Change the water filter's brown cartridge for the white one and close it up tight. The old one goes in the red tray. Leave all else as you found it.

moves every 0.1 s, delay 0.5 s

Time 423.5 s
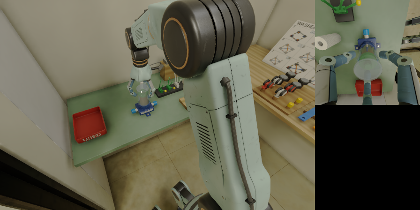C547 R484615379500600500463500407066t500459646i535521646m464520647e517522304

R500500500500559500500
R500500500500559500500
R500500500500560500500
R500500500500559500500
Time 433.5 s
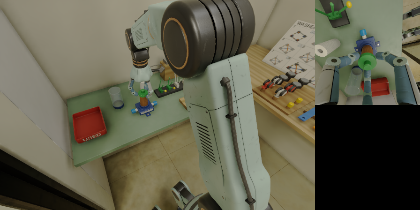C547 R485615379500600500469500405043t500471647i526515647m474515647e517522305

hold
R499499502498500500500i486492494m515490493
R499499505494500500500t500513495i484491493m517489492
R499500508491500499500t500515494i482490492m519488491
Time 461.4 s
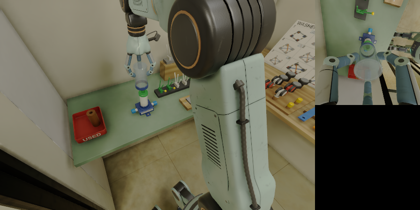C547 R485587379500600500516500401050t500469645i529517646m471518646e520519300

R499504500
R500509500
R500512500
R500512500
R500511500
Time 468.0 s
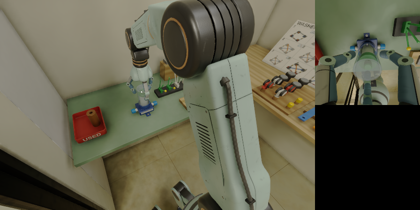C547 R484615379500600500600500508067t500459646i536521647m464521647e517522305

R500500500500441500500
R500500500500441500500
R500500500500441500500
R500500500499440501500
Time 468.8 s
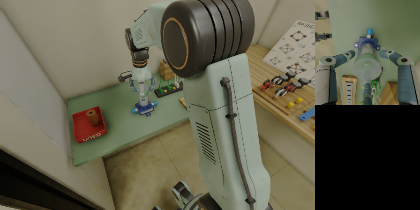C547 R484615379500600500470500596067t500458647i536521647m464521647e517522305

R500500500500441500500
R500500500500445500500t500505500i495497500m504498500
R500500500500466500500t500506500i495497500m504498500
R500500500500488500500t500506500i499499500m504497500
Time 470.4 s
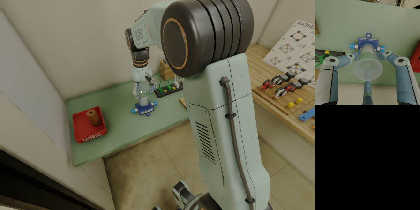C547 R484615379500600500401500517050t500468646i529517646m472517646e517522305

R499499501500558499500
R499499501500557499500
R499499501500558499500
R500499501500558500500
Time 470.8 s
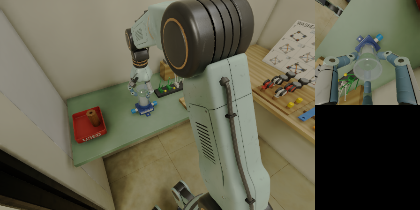C547 R484615379500600500449500586050t500467646i529517646m472517646e517522305

R500499501500558500500
R500499501500558499500
R500499501500557499500
R500499501500557500500
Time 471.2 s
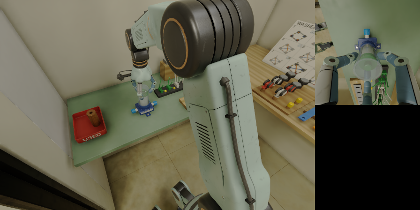C547 R484615379500600500533500594050t500467646i528517646m471516646e517522305

R500499501500559500500
R500499501500558500500
R501499501500557500500
R501499501500554500500
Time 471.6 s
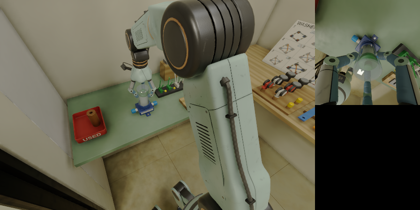C547 R484615379500600500593500536050t500468646i528518646m471516646e517522305

R501499501499534500500
R501499500499513500500
R501499500500502500500
hold
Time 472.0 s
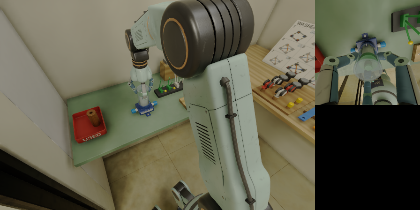C547 R484616379500600500588500452050t500468646i528518646m471517646e517522305

Rt500531486i462476476m538479477
R501499500500498500500t500511496i485491495m515492495
R501499500500497500500t500499500i501500500m500501500
R500499500500495500500t500497500i503501500m498502500
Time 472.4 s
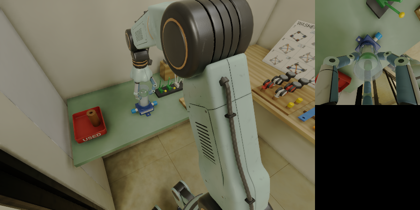C547 R484616379500600500560500420050t500468646i528518646m471517646e517522305

R500499500500490500500t500496500i504502500m497503500
R500500500500471500500t500493500i506502500m495504500
R500500500500451501500
R500500500500442501500t500497500
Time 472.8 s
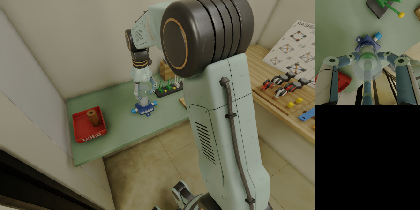C547 R484616379500600500562500421052t500467646i529518646m470517646e517522305

R500500500500441500500m499500500
R500500500500440500500
R500500500500440500500
R500500500500440500500
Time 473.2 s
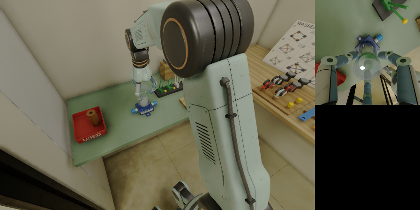C547 R484615379500600500583500445063t500460646i534521646m466520646e517522305

R500500500500440501500
R500500500499440501500
R500500500500441500500
R500500500500441500500
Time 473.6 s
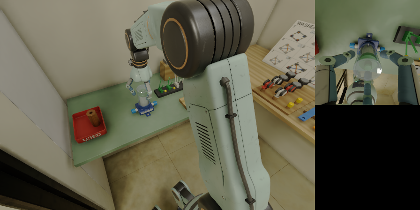C547 R484615379500600500595500530067t500459646i536521646m464521646e517522305

R500500500500441500500
R500500501500441500500
R500500500500440500500
R500500500500440501500
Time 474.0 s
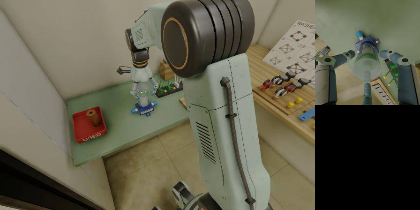C547 R484615379500600500536500593067t500459646i536521646m464521646e517522305

R500500500500441501500
R500500500500441500500
R500500500500441500500t500504500i496497500m504498500
R500500500500441500500
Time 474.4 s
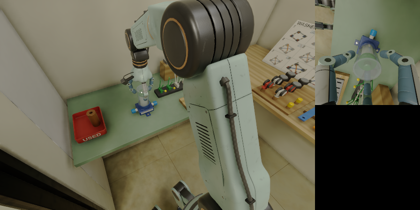C547 R484615379500600500449500586067t500459646i536521646m464521646e517522305

R500500500500445500500t500504500m504498500
R500500500500465500500t500504500i496498500m504498500
Rt500504500i496498500m504498500
Rt500504500i501500500m504498500
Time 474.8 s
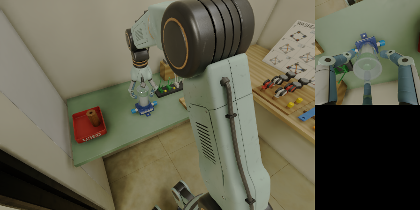C547 R484615379500600500401500514067t500459646i536521646m464521646e517522305

R500500500500502500500t500499500i501500500m501499500
R500500500500512500500t500515496i480488493m519489493
R500500500500524500500t500530487i462477478m536479478
R500500500500539500500t500541477i453473463m546473463
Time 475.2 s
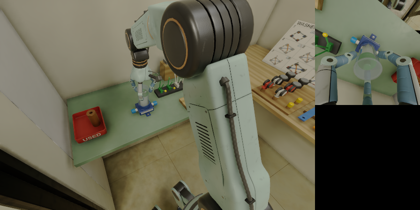C547 R484615379500600500412500452056t500464646i531519647m469518646e517522305

R500500500500552500500i454473464m545473464
R500500500500556499500t500539478i454473465m544473465
R500499500500558499500m544472465
R500499500500558500500
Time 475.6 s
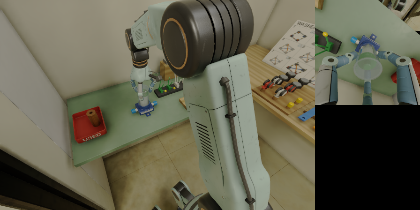C547 R484615379500600500407500463052t500466646i530517646m472517646e517522305

R500500500500558500500
R499499500500558500500
R499499500500558499500
R499500500500558499500
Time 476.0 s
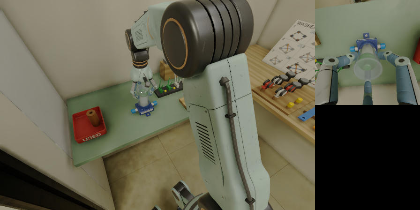C547 R484616379500600500407500537050t500467645i529517646m473517645e517522305

R499500501500557500500
R500499501500558500500
R500499501500558499500
R499500501500558499500
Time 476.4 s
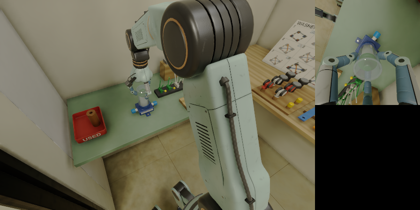C547 R484616379500600500470500595050t500467645i529517646m472517645e517522305

R499500501500557500500
R500499501500557500500
R500499501500557499500
R500500501500558499500
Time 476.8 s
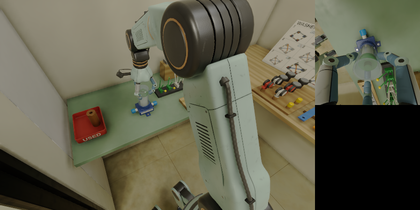C547 R484616379500600500553500585050t500467645i528517646m472517645e517522305

R500500501500558500500
R500499501500558500500i456472466m544472465
R500499501500554500500
R500499501500534500500
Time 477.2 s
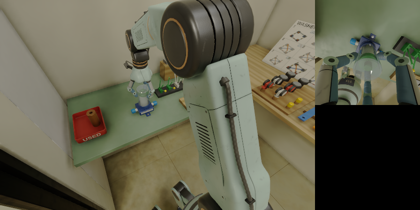C547 R484616379500600500599500515050t500467645i528518646m472517646e517522305

hold
R500499501500502500500
hold
hold
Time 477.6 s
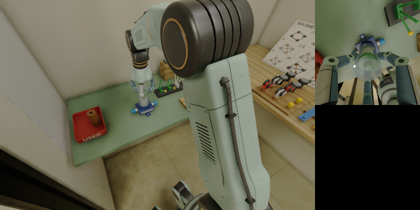C547 R484616379500600500575500434050t500467645i528518646m472517646e517522305

R500499501499498500500t500530486i464477478m536476477
R500499501499497500500t500511496i486491495m514491495
R500499501500495500500t500499500i501500500m500501500
R500500501500489500500t500497500i503501500m498502500
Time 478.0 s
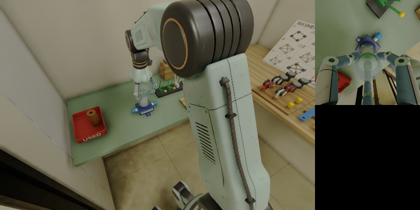C547 R484616379500600500560500420050t500467645i528518646m472517646e517522305

R500500500500470501500t500495500i504501500m497502500
R500500500500451501500t500493500i506502500m495503500
R501500500500443500500t500495501i505501500m495503500
R500500500500440500500m497502500
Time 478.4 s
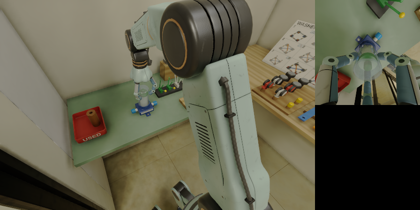C547 R484616379500600500563500423053t500466645i529519646m470517646e517522305

R500500500500440501500
R500500500500440501500
R500500500500441500500
R500500500500441500500
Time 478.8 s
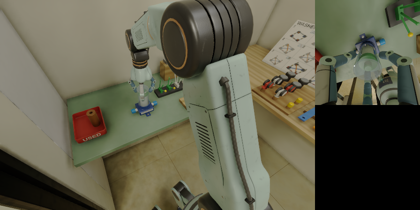C547 R484616379500600500597500474065t500459646i535521646m465520646e517522305

R500500500500442501500
R500500500500441501500
R500500500500441500500
R500500500500441500500
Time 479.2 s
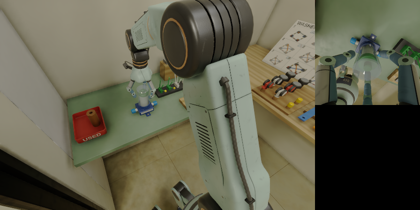C547 R484616379500600500580500560067t500459646i536521646m464521646e517522305

R500500500500440500500
R500500500500440500500
R500500500500441500500
R500500500500441500500
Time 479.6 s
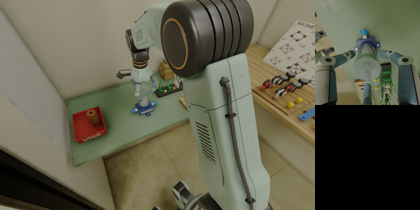C547 R484616379500600500504500600067t500459646i536521646m464521646e517522305

R500500500500441500500
R500500500500441500500
R500500500500441500500
R500500500500441500500t500505500i496498500m504497500
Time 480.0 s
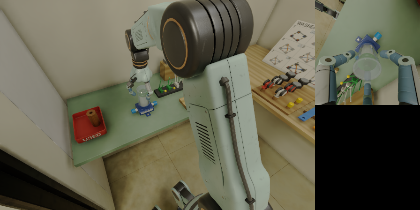C547 R484616379500600500424500565067t500459646i536521646m464521646e517522305

R500500500499441500500
R500500500499445500500t500505500
R500500500500466501500t500505500i497498500m504498500
R500500500500488501500t500505500i497498500m504498500
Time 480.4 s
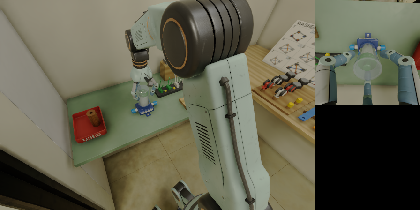C547 R484616379500600500402500482067t500459646i536521646m464521646e517522305

R500500500500498500500t500500501i497498500m504498500
R500500500500502500500t500507498i492495498m509495498
R500500500500512500500t500524491i472484488m528484487
R500500500500524500500t500538480i457475472m542476471
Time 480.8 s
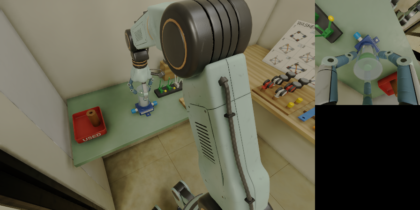C547 R484616379500600500439500421057t500464647i532519646m468518646e517522305

R500500500500537499500t500541476i454474465m546473464
R500500500500547499500t500540477
R500500499500552500500m544474465
R500499499500553500500t500539478
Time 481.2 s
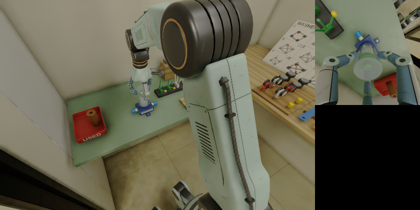C547 R484616379500600500435500424052t500467646i530517646m471517646e517522305

R499499499500553499500
R499500500500553499500
R499499500500553500500
R499499500500553500500
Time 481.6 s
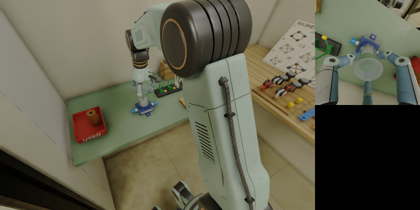C547 R484616379500600500402500479050t500468646i530517646m472517646e517522305

R499499500500553499500
R499499500500553499500
R499499501500553499500
R499499501500553500500
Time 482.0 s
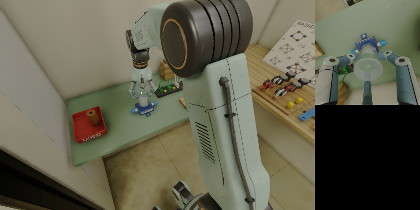C547 R485616379500600500417500556050t500468646i530517646m472516645e517522305

R499499501500553500500
R499499501500553499500
R499499502500552499500
R499499502500553500500
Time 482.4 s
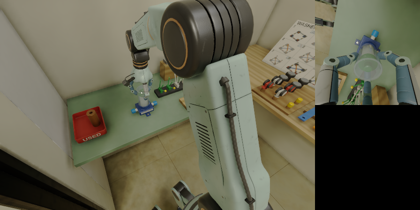C547 R485616379500600500483500599050t500468646i530517645m472516645e517522305

R500499502500554500500
R500499502500552500500
R500499501500549499500
R500499501500545499500
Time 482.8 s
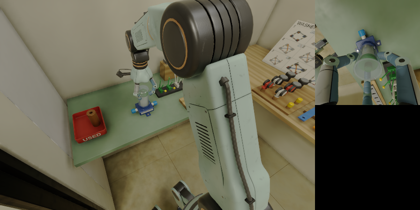C547 R484616379500600500558500581050t500468646i529517645m471516645e517522305

R500499502500539500500
R501499502500534500500
R501499502500530500500
R501499502500525500500i451478466m541469466
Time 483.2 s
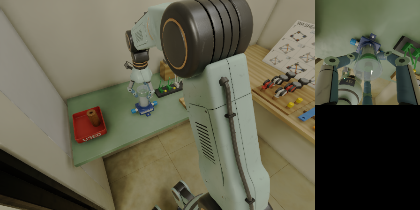C547 R484616379500600500599500517050t500468646i530517645m472517645e517522305

R502499501500515500500i450482466m539465466
Ri448485466m536461466
R502499502i447488466m534460466
hold
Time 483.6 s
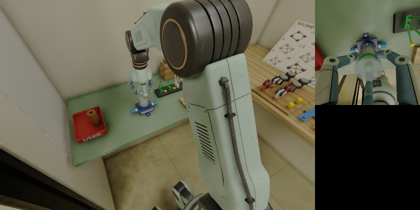C547 R484617379500600500594500466050t500469645i533511645m476523645e517522305

Rt500530485i454487474m532466473
R502498502t500511497i484495496m512489496
Rt500499500i501500500m499500500
R502498502t500497500i502502500m497501500
R502497501t500496500i504503500m496502500
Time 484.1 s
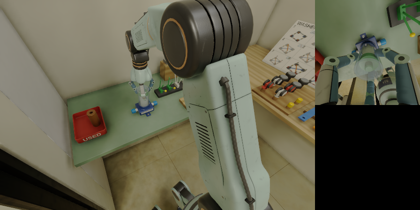C547 R484617379499600500590500456050t500468645i534508645m479525645e517522305

R501492500t500484500i512513501m483505500
R500486500t500482500i509513501m479502500
R500478501t500488500i505511501m485499501
R500471500t500497500i500506500m494497500
R500466500m499497500
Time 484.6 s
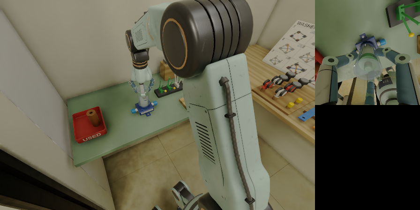C547 R484616379500600500589500454058t500464646i536510645m475527646e517522305

R500463500i500502500m500498500
R500461500
R500461500
R500470500
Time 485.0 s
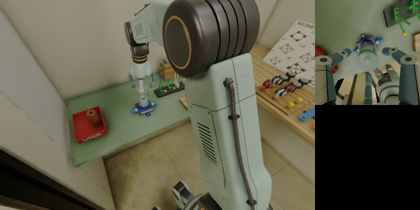C547 R484607379500600500589500454086t500448646i544523646m457528646e518521303

R499481500
R499491501
hold
R500500500
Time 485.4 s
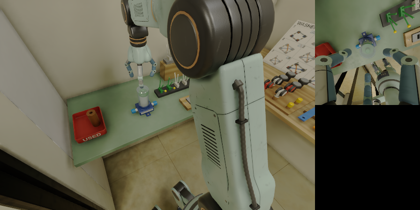C547 R484590379500600500589500454085t500449646i544525646m457526646e520519300

hold
hold
hold
hold
